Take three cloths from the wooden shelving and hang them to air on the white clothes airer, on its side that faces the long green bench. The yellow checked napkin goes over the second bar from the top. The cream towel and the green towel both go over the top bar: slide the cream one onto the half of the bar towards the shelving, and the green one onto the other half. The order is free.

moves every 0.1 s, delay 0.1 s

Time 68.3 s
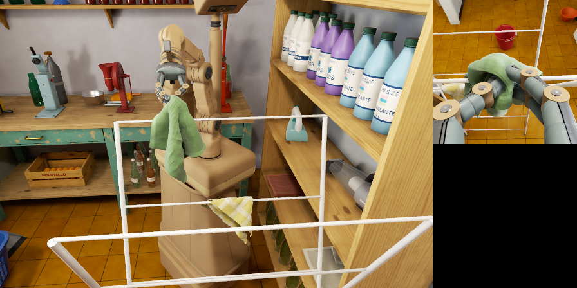C529 R472571429508554416400500491000t500493620i510506624m490509622e487574513

R499514517502500500500
R499515516502500500500
R499516514502500500500
R499517511
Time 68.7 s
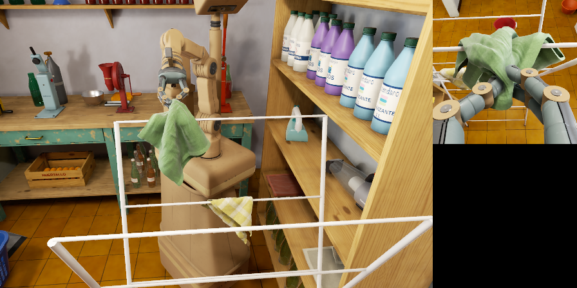C529 R471576435508555417400500491000t500493620i510506624m490509622e490573521

R500519508
R500520504
R500521501
R500520498
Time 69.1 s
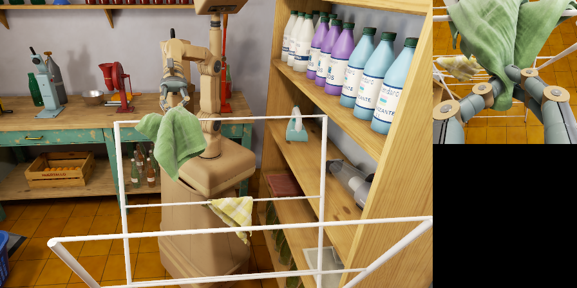C529 R471584440508556417400500491000t500493620i510506624m490509622e494573527

R500519497
R500517495
R500514494
R501513493
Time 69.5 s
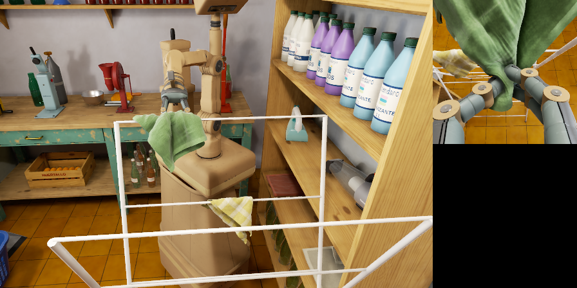C529 R471592439508556417400500491000t500493620i510506624m490509622e495573528

R501512492
R501511492
R501510492
R500509493500501500500
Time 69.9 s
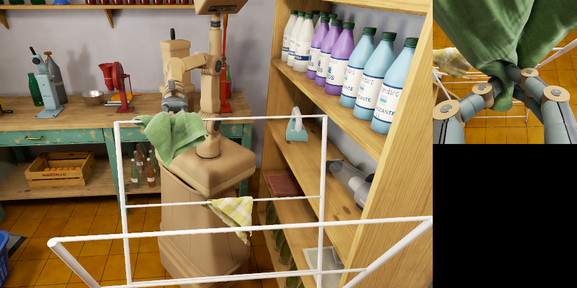C529 R471597436508556418400500491000t500493620i510506624m490509622e495573527

R500507495
R500504497
hold
hold
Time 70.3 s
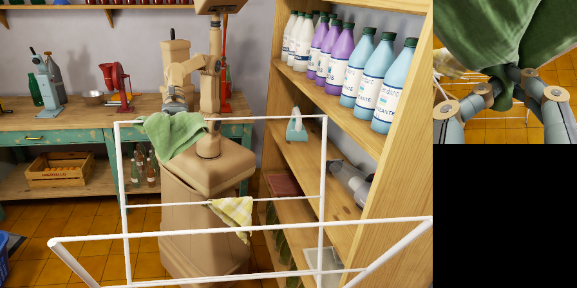C529 R471600434507556417400500492000t500493620i510506624m490509622e494573527

hold
hold
hold
hold
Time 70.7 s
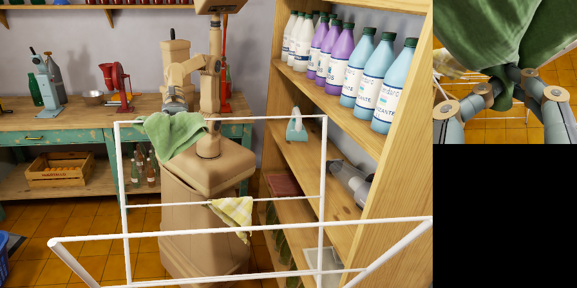C529 R471600434507556417400500492000t500493620i510506624m490509622e494573527

hold
hold
hold
hold
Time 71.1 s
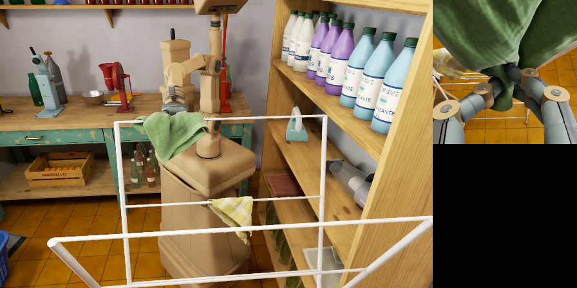C529 R471600434507556417400500492000t500493620i510506624m490509622e494573527

Rt500527481i500473483m500478487
Rt500514492i500487492m500490494
Rt500490501i500511499m500510500
Rt500476503i500525500m500522501
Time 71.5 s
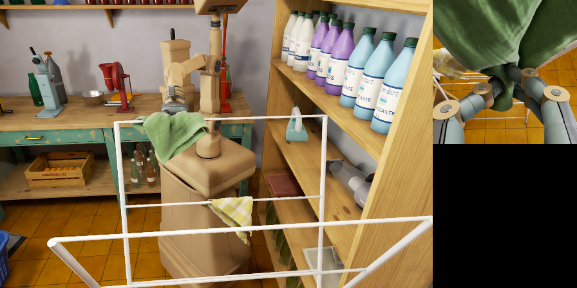C529 R471600434507556417400500492001t500493620i510506624m490509622e494573527

Rt500472503i500527499m500524501
Rt500478501
Rt500491500i500509499m500508500
Rt500499500i500502500m500502500
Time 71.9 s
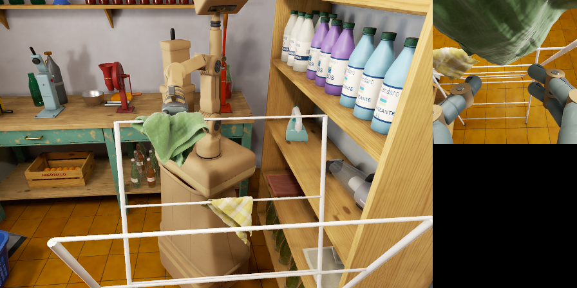C529 R471600434507556417400500492047t500468623i510530623m490530623e494573527

R500500500501500500500m500499500
R500500505502500500500
R500499510503499501500
R501499514504499501500
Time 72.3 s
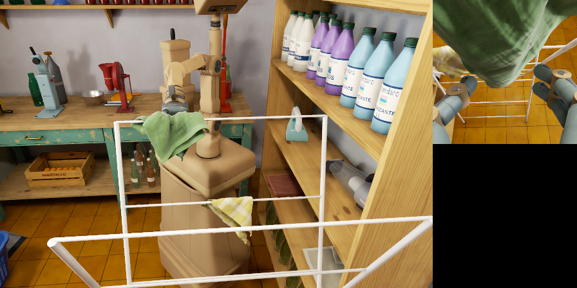C529 R471600435507557418400500492051t500467622i510532623m490532623e494573527

R505500515505499501500
R513501516506497501500
R521503516506494501500
R531505515506492501500
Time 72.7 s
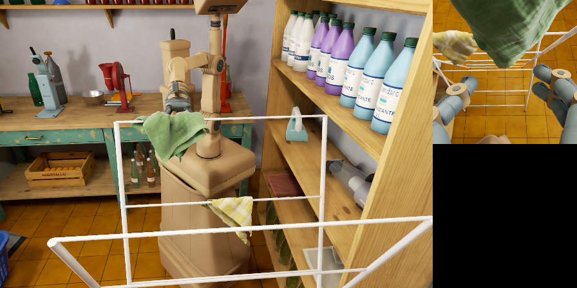C529 R474600443508562422401499489050t500467623i510532623m490532623e497574531

R538506514506490501500
R542508513505488501500
R544508512505486501500
R543508511505486501500
